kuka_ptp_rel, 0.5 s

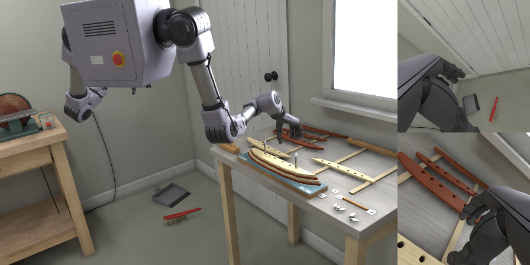R joints 5 6 87 -13 -61 34, 502 -364 66, -2 1 -100, 87 -50 -2, 55, tips 15 12 124, 24 82 126, 5 82 125, -14 82 122, -35 82 110. L joints 4 31 130 26 -92 18, 459 354 294, 1 0 -100, -100 1 -1, 96, tips 15 12 123, 26 -105 124, 5 -106 125, -16 -106 122, -39 -100 104. Torso joints 657. Base. Camera -822 -740 661, 79 49 -36, 48 -87 -13

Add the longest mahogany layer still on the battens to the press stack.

R: PTP_REL {A1 19.89, A2 -2.06, A3 -32.68, A4 -5.08, A5 12.37, A6 4.63}
R: GRIP(55.1)
L: PTP_REL {A1 -0.14, A2 0.04, A3 0.11, A4 0.01, A5 0.01, A6 0.08}
